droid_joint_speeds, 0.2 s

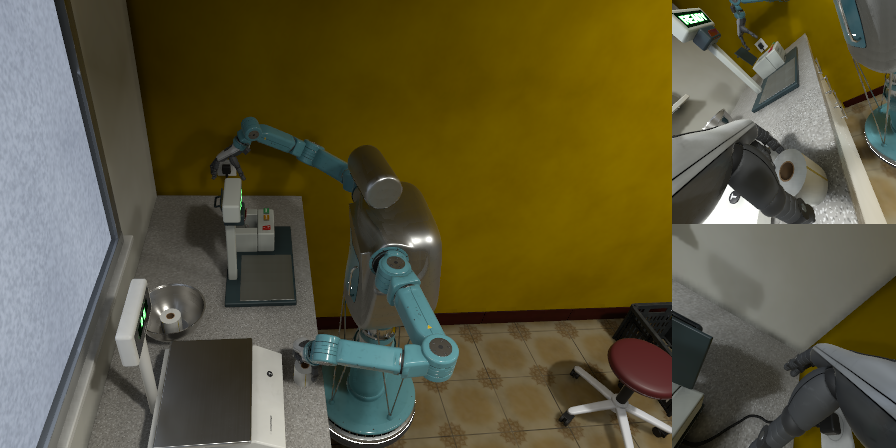R joints 92 57 -53 84 -113 92 -145, 583 -396 1109, -7 11 -99, 97 -24 -10, 96, tips 15 -12 123, 21 106 124, 4 106 125. L joints 100 105 -94 121 117 -63 -52, 336 394 967, 0 0 -100, -50 87 0, 54, tips 15 0 125, 15 -94 126, 6 -43 74. Torso joints 278. Camera 459 1283 2178, -15 -78 -61, -99 12 9

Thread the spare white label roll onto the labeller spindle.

[0.00, 0.00, 0.00, 0.00, 0.00, 0.00, 0.00, 0.00, 0.000, 0.000, 0.000, 0.000, 0.000, 0.000, 0.000, 0.000, 0.000, 0.00, 0.00, 0.00, 0.00, 0.00, 0.01, 0.00, 0.44, 0.000, -0.005, 0.000, 0.000, 0.006, 0.000, 0.000, 0.000, 0.000, 0.000]
